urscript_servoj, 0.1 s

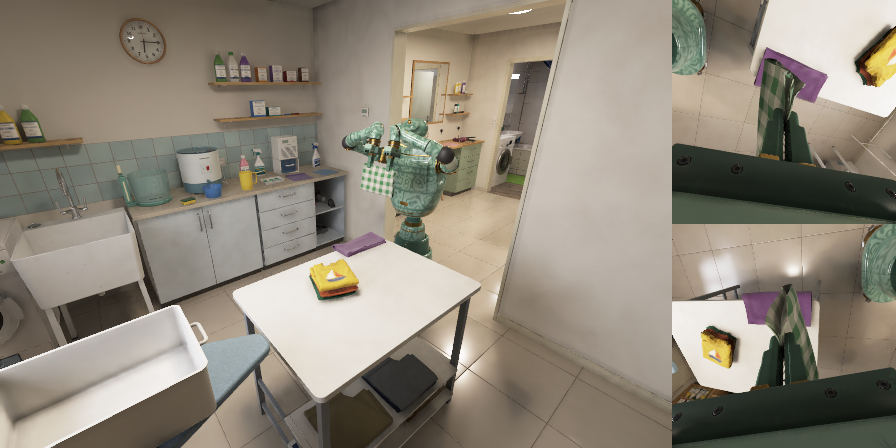R joints 118 21 -74 98 148 -136 40, 459 -64 1229, 28 -1 -96, -96 0 -28, 4. L joints 117 22 -74 99 147 -135 39, 458 68 1228, 28 -1 -96, 96 1 28, 4. Torso joints 330. Base. Camera 1897 1025 1637, -66 -63 -40, -68 73 -2
servoj([2.0591, 0.3667, -1.2978, 1.7105, 2.5792, -2.3763, 0.6926]) # right
rq_move(245) # right
servoj([2.0505, 0.3841, -1.2882, 1.7282, 2.5623, -2.3510, 0.6855]) # left
rq_move(245) # left
set_torso([0.330])
set_base([0.000, 0.000, 0.0000])

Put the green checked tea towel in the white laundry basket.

servoj([2.0580, 0.3676, -1.2971, 1.7094, 2.5798, -2.3769, 0.6902]) # right
rq_move(250) # right
servoj([2.0507, 0.3821, -1.2895, 1.7249, 2.5634, -2.3515, 0.6855]) # left
rq_move(251) # left
set_base([0.002, -0.037, 0.0821])
